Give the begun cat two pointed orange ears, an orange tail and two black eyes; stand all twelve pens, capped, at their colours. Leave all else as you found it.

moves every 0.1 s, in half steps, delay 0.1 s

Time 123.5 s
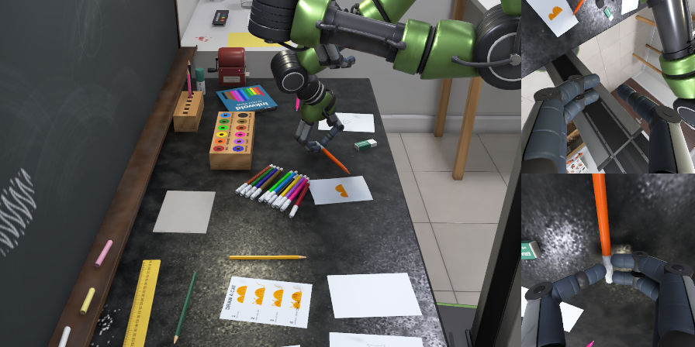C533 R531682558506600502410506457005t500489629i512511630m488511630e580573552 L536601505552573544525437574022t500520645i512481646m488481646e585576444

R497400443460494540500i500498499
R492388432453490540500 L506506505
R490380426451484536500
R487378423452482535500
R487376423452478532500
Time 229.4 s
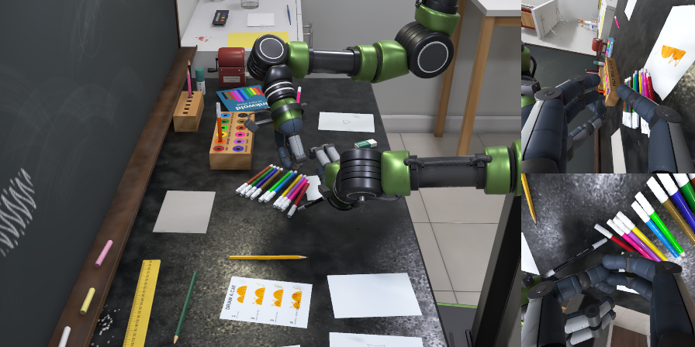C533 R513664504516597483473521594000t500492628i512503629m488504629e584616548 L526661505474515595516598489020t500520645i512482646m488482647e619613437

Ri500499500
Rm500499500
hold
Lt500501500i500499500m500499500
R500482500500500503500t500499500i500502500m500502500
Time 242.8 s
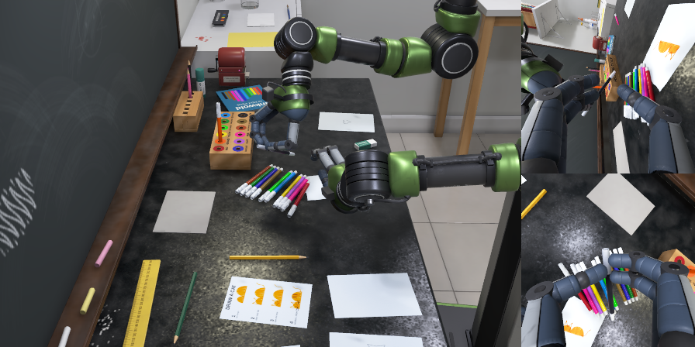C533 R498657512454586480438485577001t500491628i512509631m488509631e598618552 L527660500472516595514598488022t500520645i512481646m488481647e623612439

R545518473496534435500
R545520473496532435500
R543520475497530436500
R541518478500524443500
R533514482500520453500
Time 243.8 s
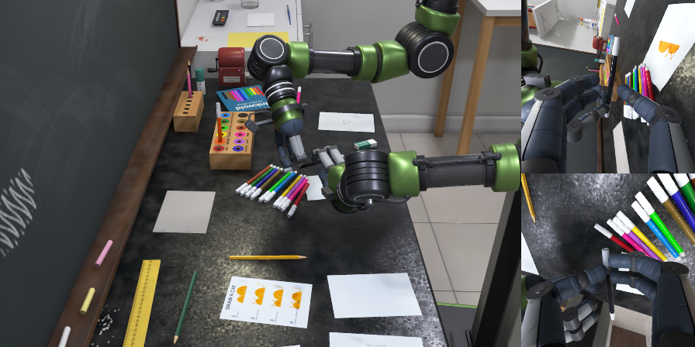C533 R513664504516597483473521594001t500491628i512509630m488509631e584616548 L527660500472516595514598488022t500520645i512481646m488481647e623612439

hold
L498504509
L494508518500502500500
L489510525
L489510525
L491508518500502503500
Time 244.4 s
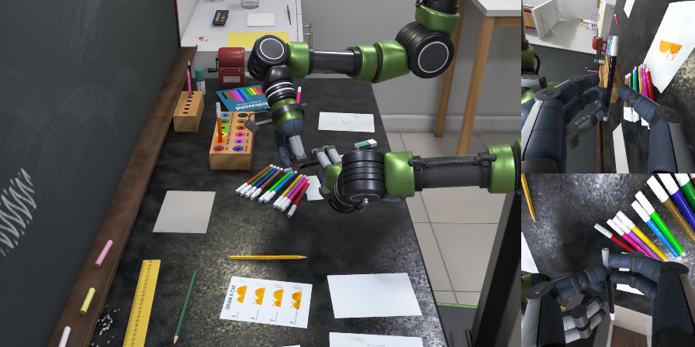C533 R513664504516597483473521594001t500491628i512509630m488509631e584616548 L525661503473515595514598488022t500520645i512481646m488481647e620613438

L496504512
hold
hold
hold
Lt500496500i500503500m500504500
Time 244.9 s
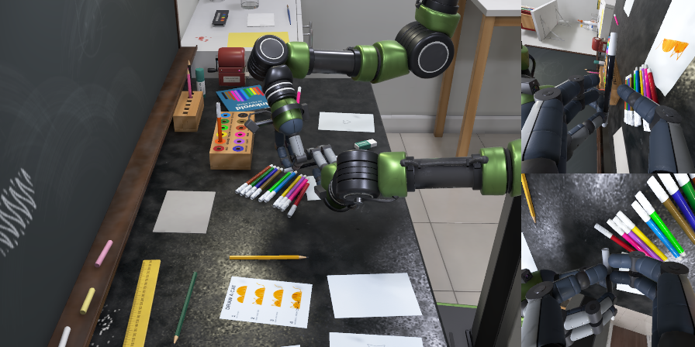C533 R513664504516597483473521594001t500491628i512509630m488509631e584616548 L524662505474515595513598488022t500520645i512481646m488481647e618613437

Li500504500m500505500
Lt500496500m500505500
Rm500497498 Lt500496500i500504500m500505500
Lt500496500i500504500m500504500
Lt500496500i500504500
Lt500495498i500503499m500504498
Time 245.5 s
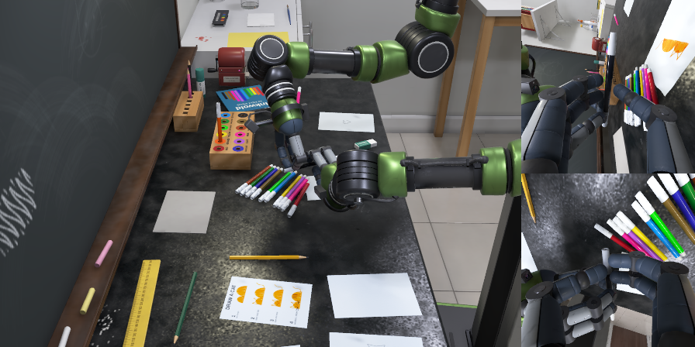C533 R513664504516597483473521594001t500491628i512509630m488509631e584616548 L524662505474515595513598488010t500515645i512486646m488488647e618613437

Lt500488495i500509497m500510496
Lt500488495i500509497m500511496
Lt500489495i500509496m500511496
hold
Lt500490496i500508497
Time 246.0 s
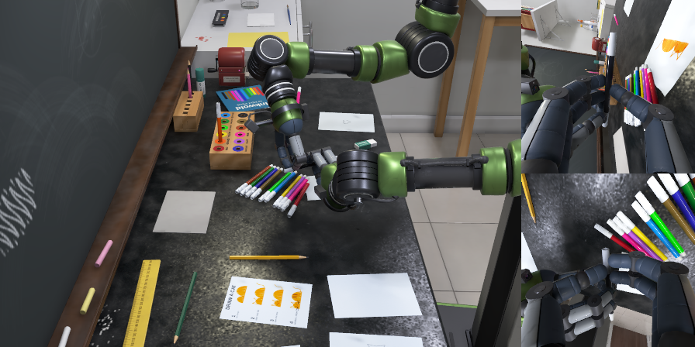C533 R513664504516597483473521594001t500491628i512509630m488508631e584616548 L524662505474515595513598488003t500510644i512490646m488490646e618613437

Lt500491496m500509496
Li500507497
Lt500489495i500509496m500511495
Lt500482491i500515493m500516492
Lm500517492
Lt500482490i500515493
hold
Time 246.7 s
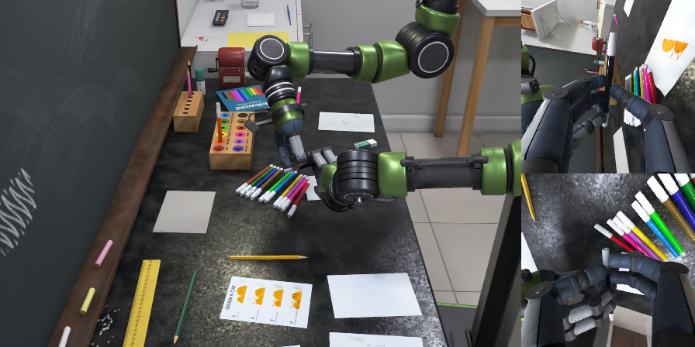C533 R513664504516597483473521594001t500491628i512509630m488508631e584616548 L524662505474515595513598488002t500510644i512490645m488490646e618613437

Lt500482491
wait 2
Rt500501500i500499500m500498499
Rt500500499i500499500m500499500
Rt500498500i500502500m500502500
Rt500497500i500503500m500503500
Rt500496500i500505500m500505500
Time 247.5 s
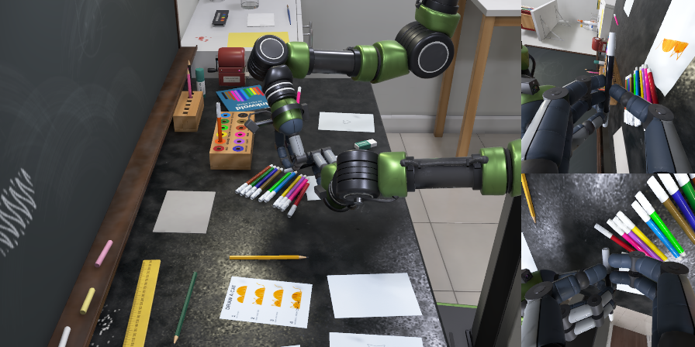C533 R513664504516597483473521594002t500490628i512509631m488509631e584616548 L524662505474515595513598488002t500510643i512490645m488490646e618613437

Rt500493501i500508500m500509500
Rm500507500
hold
Rt500498501
hold
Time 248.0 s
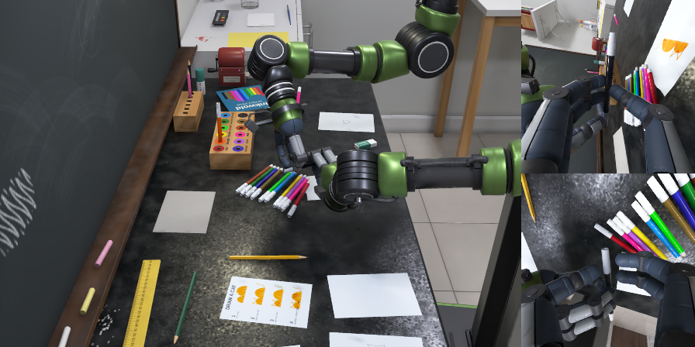C533 R513664504516597483473521594018t500482629i512517631m488517631e584616548 L524662505474515595513598488002t500510643i512490645m488490646e618613437

Rt500499500
Rt500499500
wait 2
R498504496501502498500
R493508492501504498500
R493508492
R496506495500504500500
hold
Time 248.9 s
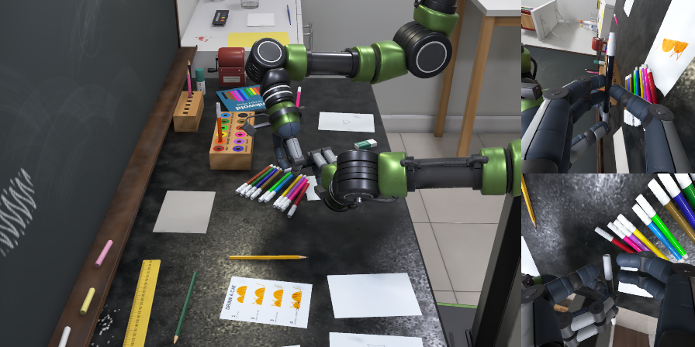C533 R512665503517597483475521595020t500481629i512518631m488518631e583616548 L524662505474515595513598488002t500510643i512490645m488490646e618613437

hold
hold
Rt500504500i500496500m500495500 Lt500483492i500516492m500518492
Rt500505500i500495500
Rt500505500i500495500m500495500
Rt500505500i500495500m500494500
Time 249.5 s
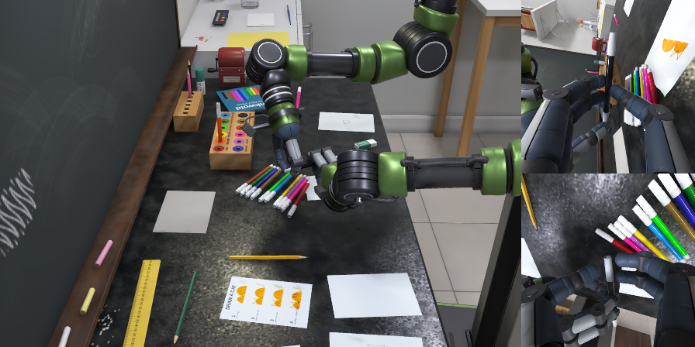C533 R512666503516597483476521595014t500483629i512515631m488515631e583616548 L524662505474515595513598488002t500510644i512490645m488491646e618613437

Rt500505500i500495500m500494500
Rt500505500i500495500m500494499
Rt500500499i500495500m500500499
Rt500501499i500499499m500498498
Rt500504497i500498498m500496497
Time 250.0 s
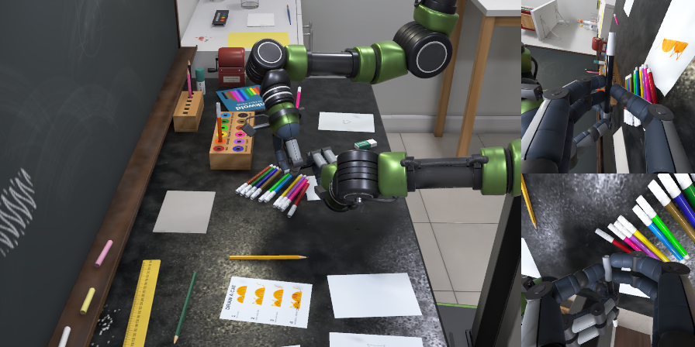C533 R512666503516597483476521595005t500488630i512510631m488511632e583616548 L524662505474515595513598488002t500510644i512490645m488491646e618613437

Rt500506497i500498498m500495498
Ri500497498
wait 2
Rt500502499i500498499m500497499
Rt500499500i500500501m500499500
Rt500498500i500502500m500502500
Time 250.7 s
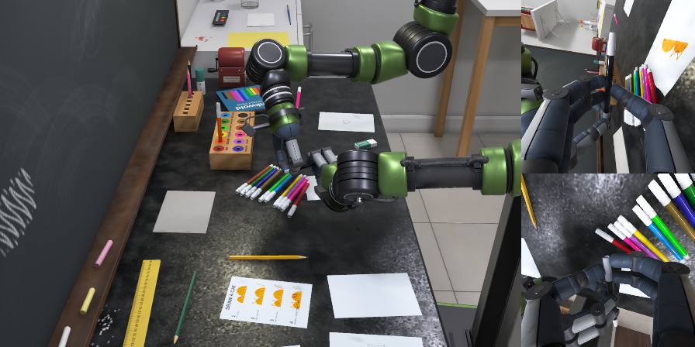C533 R512666503516597483476521595004t500489629i512510631m488511631e583616548 L524662505474515595513598488002t500510644i512490645m488491646e618613437

Rt500497500i500503500m500503500
Rt500497500i500504500m500504500
Rt500494500i500507500m500507500
Rm500505499
hold
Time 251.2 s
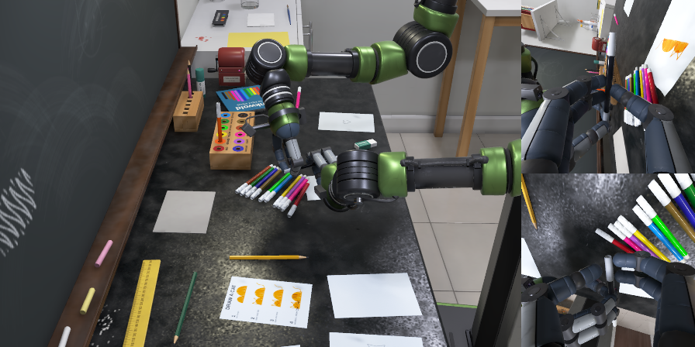C533 R512666503516597483476521595015t500483629i512515631m488516632e583616548 L524662505474515595513598488002t500510644i512490645m488491646e618613437

hold
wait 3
R502500501496500499500
R502500501490500497500
R502500501484502495500
R502500501478502493500
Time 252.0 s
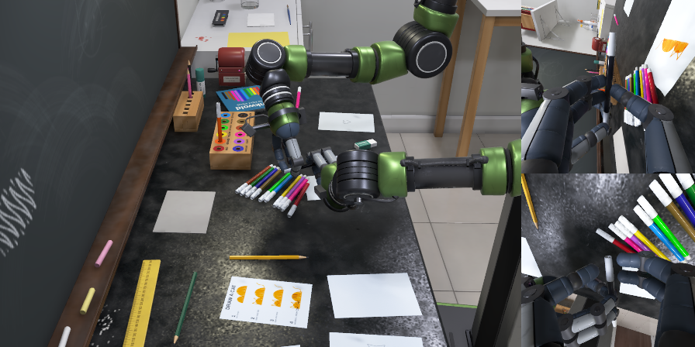C533 R512666503517597481476523594020t500481629i512518631m488518631e583616548 L524662505474515595513598488002t500510644i512490645m488491646e618613437

R502500501475502494500
R502500501473502493500
R502500501478502493500
R502500501482502494500
R500500500488502496500
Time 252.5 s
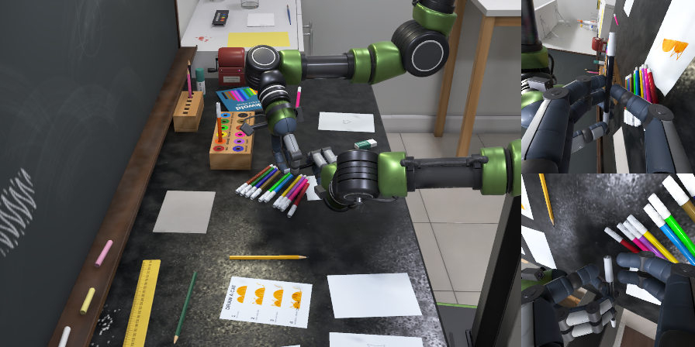C533 R512666502521591463479541589020t500481629i512518631m488518631e582616550 L524662505474515595513598488002t500510644i512490645m488491646e618613437

hold
hold
R503498500498500499500
hold
hold
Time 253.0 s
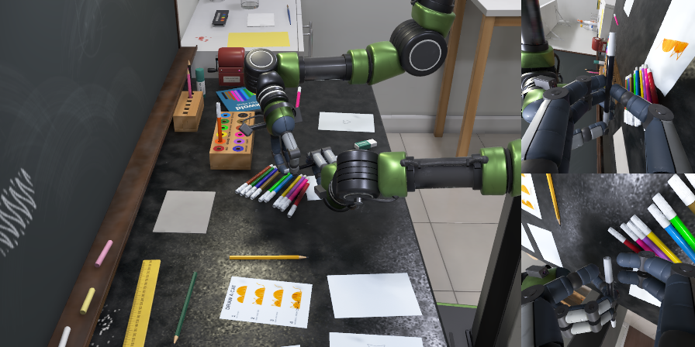C533 R512666502523588458481546587020t500481629i512518631m488518631e581616550 L524662505474515595513598488002t500510644i512490645m488491646e618613437

hold
Rt500505500i500495500m500495500
hold
Rt500505500i500495500m500495500
Rt500505500i500494500m500495500
Rt500505500i500495500m500495500
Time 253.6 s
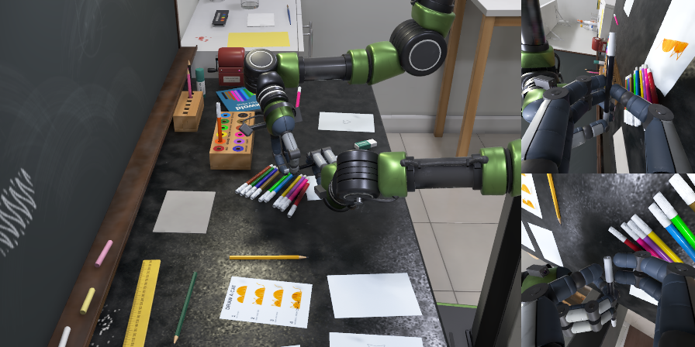C533 R512666502523588458481547586012t500485629i512514631m488514631e581616550 L524662505474515595513598488002t500510644i512490645m488491646e618613437

Rt500505500i500495500m500495500
Rt500500499i500499499m500499499
Rt500502498i500498498m500498498
Rt500504496i500497497m500497497
Rt500505497
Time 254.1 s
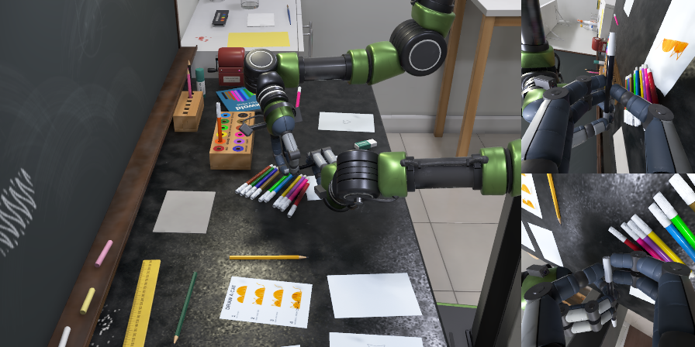C533 R512666502523588458481547586006t500488630i512510631m488511631e581616550 L524662505474515595513598488002t500510644i512490645m488491646e618613437

hold
Ri500497499m500497499
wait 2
Rt500507496i500494497m500494497
Rt500512493i500490495m500490495
Rt500513491i500489494m500489494
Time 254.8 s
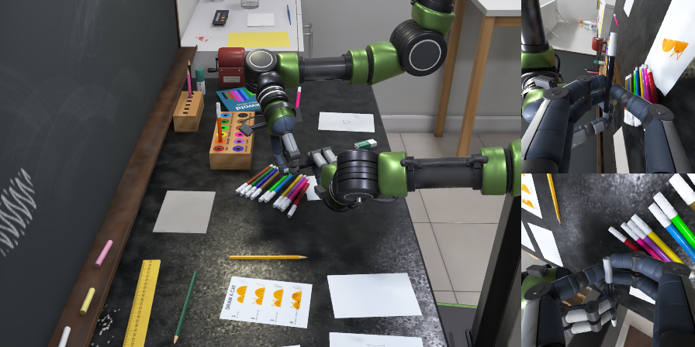C533 R512666502523588458481546586004t500489628i512510630m488511630e581616550 L524662505474515595513598488002t500510644i512491645m488491646e618613437

Lt500483492i500515493m500518491
Rt500512492i500489494m500489494
hold
Rt500511493
Rt500509495i500492496m500491496
Rt500503499i500497499m500497499
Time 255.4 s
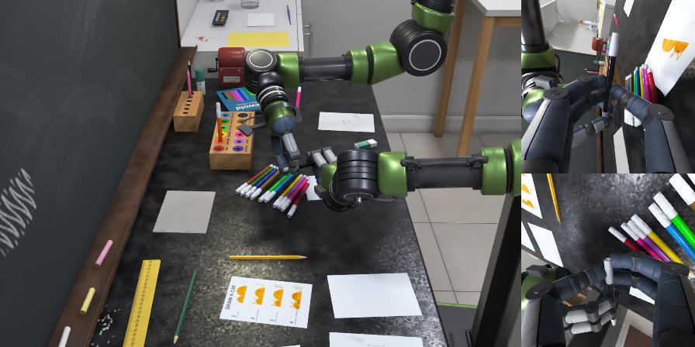C533 R512666502523588458481546586002t500491627i512509630m488510630e581616550 L524662505474515595513598488002t500510644i512491645m488491646e618613437

Rt500499500i500501500m500501500
Rt500498500i500502500m500502500
Rt500497499i500503499m500503499
Rt500496499i500504499m500504499
Rt500493500i500507500m500506500
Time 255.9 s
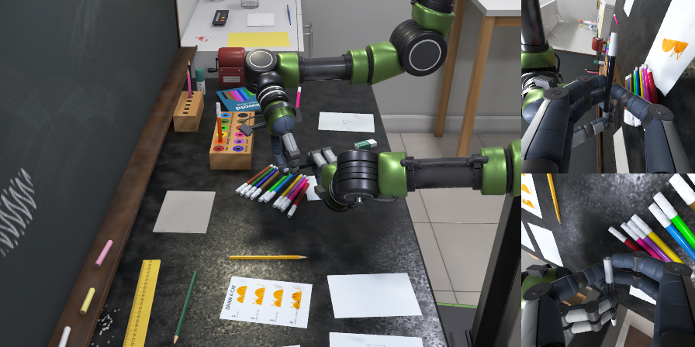C533 R512666502523588458481547586007t500488628i512512631m488513630e581616550 L524662505474515595513598488002t500510644i512491645m488491646e618613437

Rt500495501
Ri500504501m500503501
Rt500498501i500501500
Rt500499501
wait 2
R502500501505500504500
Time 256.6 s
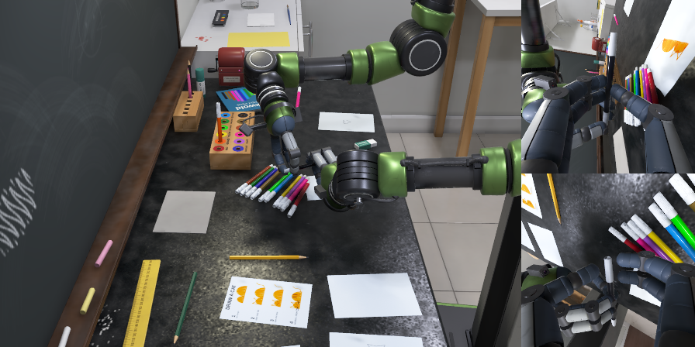C533 R512666502523588458481547586020t500481629i512518631m488518631e581616550 L524662505474515595513598488002t500510644i512491645m488491646e618613437

R502498501509500504500
R502498501516500505500
R500498500521500505500
R500498500522500507500
R503498500522500507500
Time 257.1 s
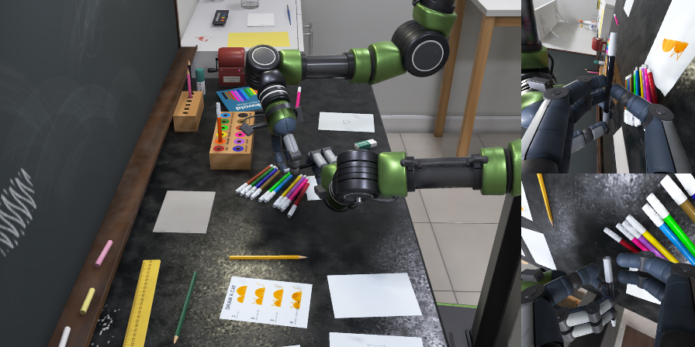C533 R512666503520592467480537591020t500481629i512518631m488518631e582616550 L524662505474515595513598488002t500510644i512491645m488491646e618613437

R502498501520500507500
R503498500517500507500
R502498501512500504500
hold
hold
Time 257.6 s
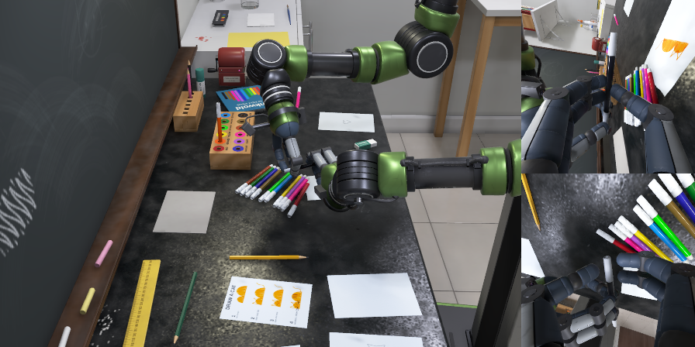C533 R512666503516597480478524595020t500481629i512518631m488518631e583616549 L524662505474515595513598488002t500510644i512491645m488491646e618613437

Lt500483492m500519490
hold
hold
Rt500505500i500495500m500495500
hold
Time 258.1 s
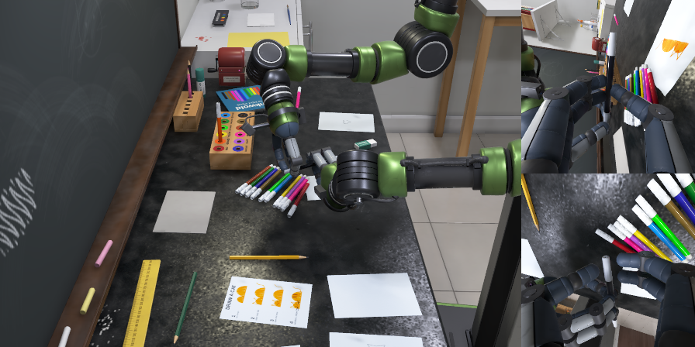C533 R512666503517597480478523595020t500481629i512518631m488518631e583616549 L524662505474515595513598488002t500511644i512491645m488492646e618613437

Rt500505500i500495500m500495500
Rt500505500i500495500m500495500
Rt500505500i500495500m500495500
Rt500505500i500495500m500495500
Rt500499500i500495500m500499500
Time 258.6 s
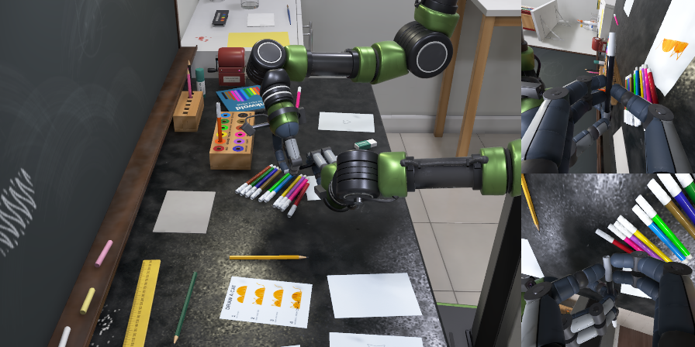C533 R512666503517597480478523595006t500488630i512511631m488511631e583616549 L524662505474515595513598488002t500511644i512491645m488492646e618613437

Rt500502498i500499498m500498498
Rt500504497i500498498m500497498
Rt500506496m500496497
hold
Ri500497498m500496498
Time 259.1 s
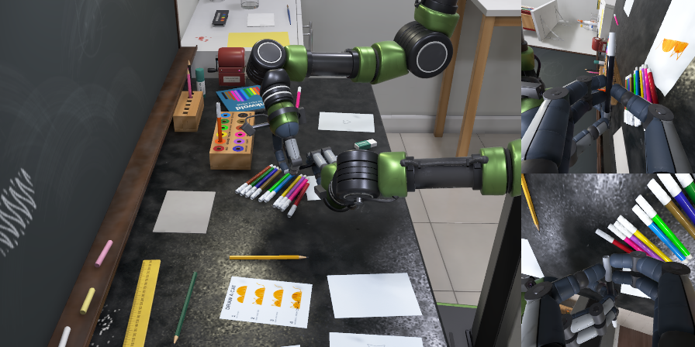C533 R512666503517597480478523595004t500489629i512510630m488510631e583616549 L524662505474515595513598488002t500511644i512491645m488492645e618613437

Rt500504498
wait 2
Rt500508496i500494497m500494497
Rt500512492i500491495m500490494
Rt500513491i500490494m500489493
Lm500517491
Rt500509494i500490494m500489494
Rt500509495
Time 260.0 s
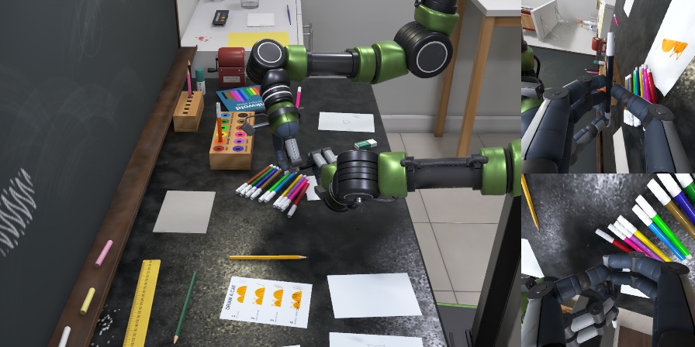C533 R512666503517597480478523595000t500493626i512509630m488509630e583616549 L524662505474515595513598488002t500511644i512491645m488492645e618613437

L502500501500500500500
Rt500507497i500492496m500492496
Rt500502499i500497499m500497499
Rt500499500i500501500m500501500
Rt500498500i500503500m500502500
Rt500497499i500504499m500503499
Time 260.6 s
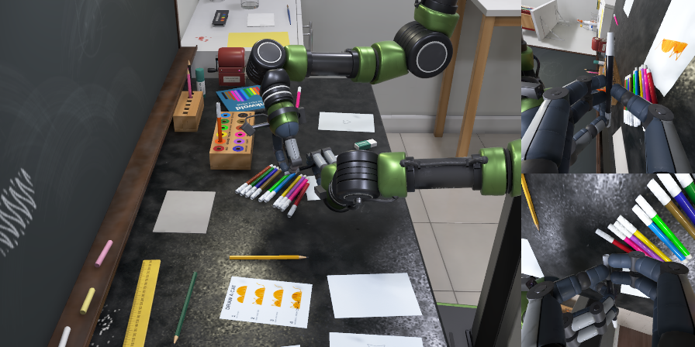C533 R512666503517597480478523595000t500492627i512509631m488510630e583616549 L524662505474515595513598488002t500511644i512491645m488492645e618613437

Rt500496500i500505500m500504500
Rt500491501i500507500m500507500
Rt500491503 L501498498
Rt500494502
hold
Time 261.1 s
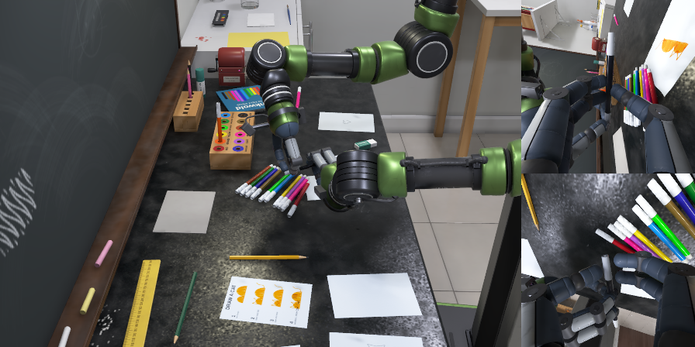C533 R512666503517597480478523595015t500484628i512516630m488516630e583616549 L524662505474515595513598488002t500511644i512491645m488492645e618613437

Rt500499501
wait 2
R503500500506498502500
R503500500512496504500
R502500497519494504500
R502502497522492504500
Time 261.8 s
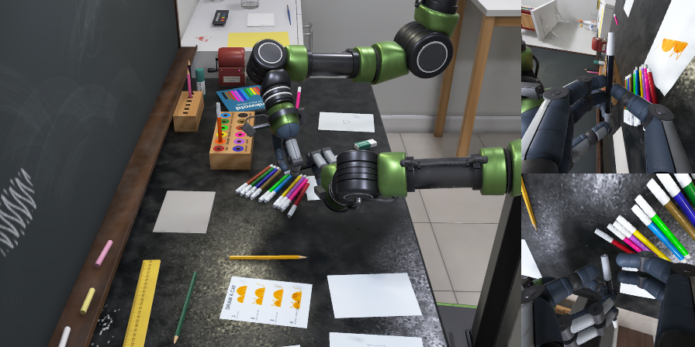C533 R512666503516597483477520595020t500481629i512518630m488518630e583616548 L524662505474515595513598488002t500511644i512491645m488492645e618613437

R502502497525492503500 Lt500482491m500516493
R502502497526492505500
R501500498524494505500
R501500498519494504500
R503500500513496502500
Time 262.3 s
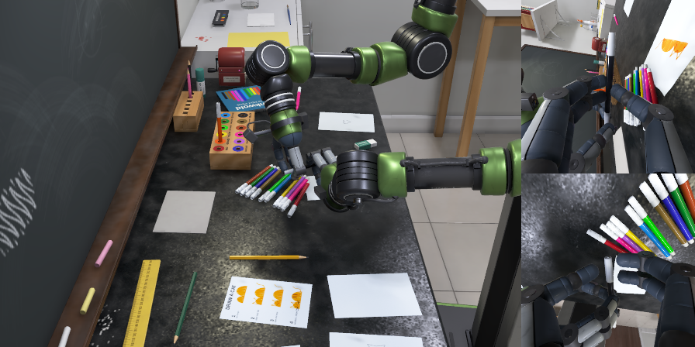C533 R512667503513599502471502596020t500481629i512518630m488518630e581616545 L524662505474515595513598488002t500511644i512491645m488492646e618613437

hold
hold
R502500501
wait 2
Rt500505500i500495500m500495500
hold
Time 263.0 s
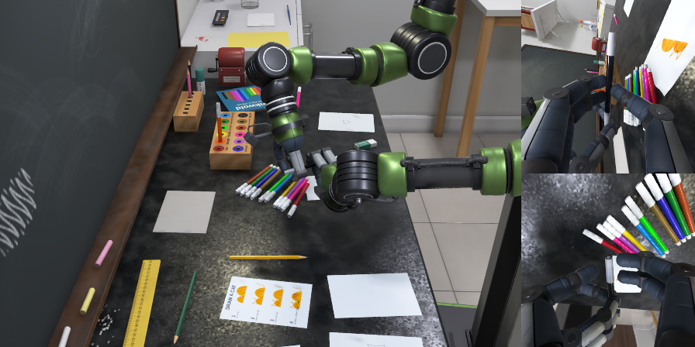C533 R512667503512599508470496595020t500481629i512518630m488518630e581615544 L524662505474515595513598488002t500511644i512491645m488492646e618613437

Rt500505500
Rt500505500i500495500m500495500
Rt500505500i500495500m500495500
Rt500505500i500495500
Rt500501500i500499500m500499500
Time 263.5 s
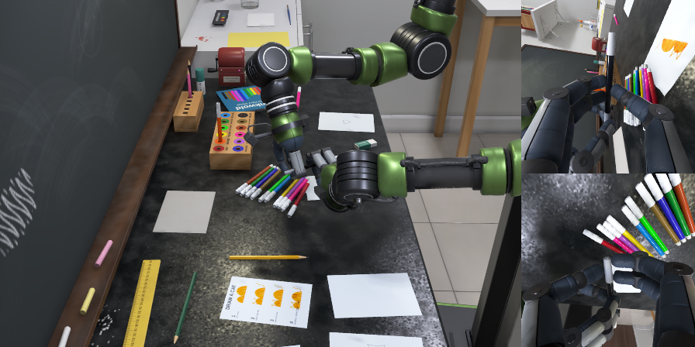C533 R512667503512599508470496595007t500488630i512511631m488512630e581615545 L524662505474515595513598488002t500511644i512491645m488492646e618613437

Rt500502498i500499499m500499499
Rt500504497i500498498m500497498
Rt500505497i500497498
Ri500496498m500496498
hold
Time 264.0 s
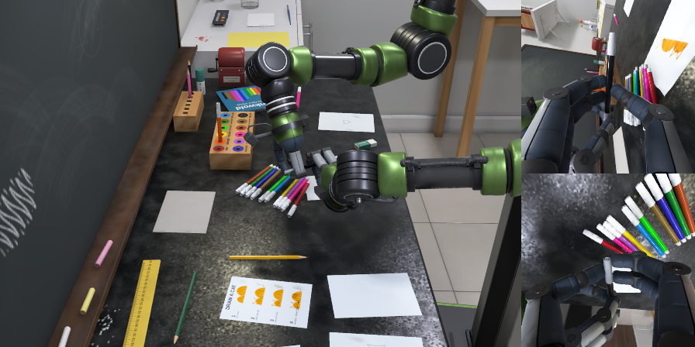C533 R512667503512599508470496595004t500489629i512510630m488511630e581615545 L524662505474515595513598488002t500511644i512491645m488492646e618613437

hold
Rt500502499i500498499m500498499
Rt500501500i500501500m500501500
Rt500498500i500502500m500502500
Rt500497500i500503500m500503500
Rt500496500i500504500m500504500
Rt500493500i500506500m500506500
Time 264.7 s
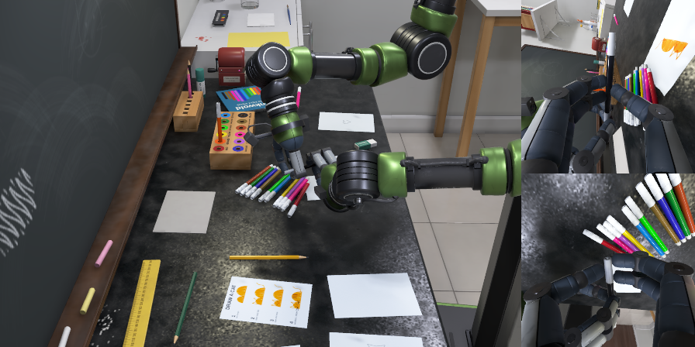C533 R512667503512599508470496595009t500487629i512513631m488513630e581615545 L524662505474515595513598488002t500511644i512491645m488492646e618613437

Rm500504500
hold
hold
hold
Li500514494m500516492
hold
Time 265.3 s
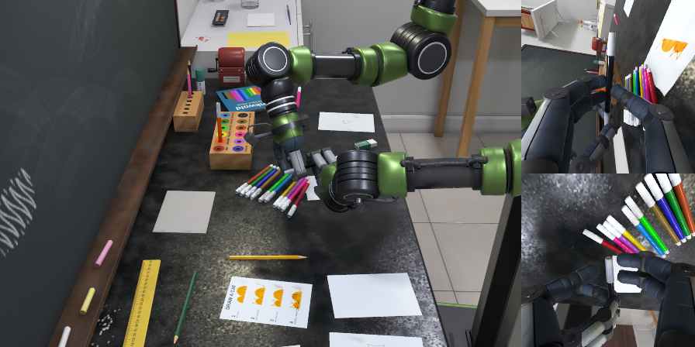C533 R512667503512599508470496595020t500481629i512518631m488518631e581615545 L524662505474515595513598488002t500511644i512491645m488492646e618613437

hold
R502498501496500499500
R502498501490502497500
R502498501481504496500
R502498501476504492500
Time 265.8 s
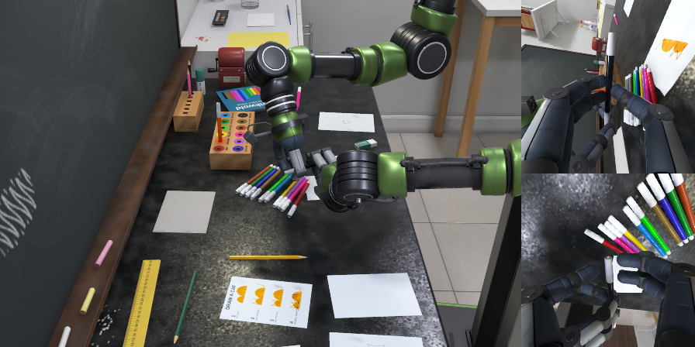C533 R512667503513599504470500595020t500481629i512518631m488518631e581615545 L524662505474515595513598488002t500511644i512491645m488492646e618613437

R502496501473504493500
R500496503473504493500
R500498503475504494500
R502498501479504495500
R502498501485504497500
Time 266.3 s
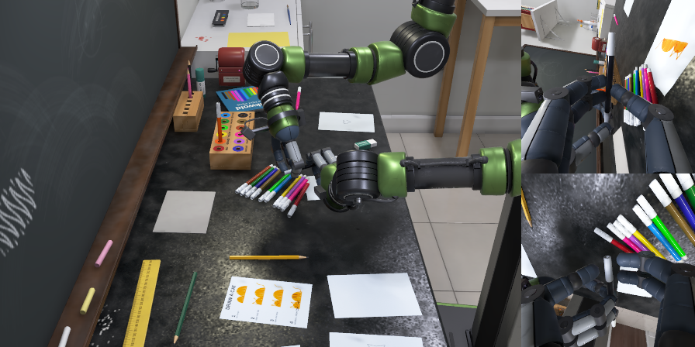C533 R512666503519597485474520594020t500481629i512518631m488518631e581616547 L524662505474515595513598488002t500511644i512491645m488492646e618613437

R502498501492502497500
hold
hold
hold
Rt500504500i500496500m500496500
Rt500505500i500495500m500495500
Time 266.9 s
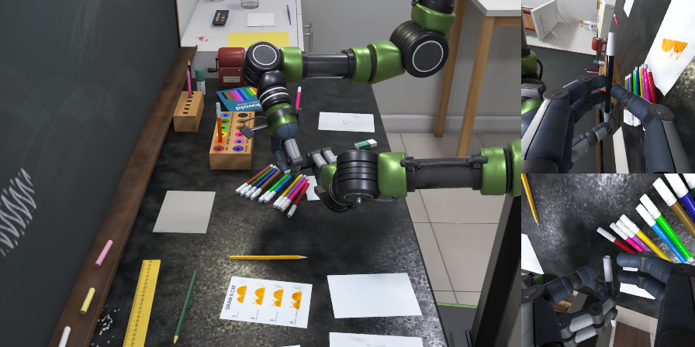C533 R512666503520596480475525594020t500481629i512518631m488518631e581616548 L524662505474515595513598488002t500511644i512491645m488492646e618613437

Rt500505500i500495500m500495500
Rt500505500i500495500m500495500
Rt500505500i500495500m500495500
Rt500505500i500495500m500495500
Rt500500501i500495500m500500499
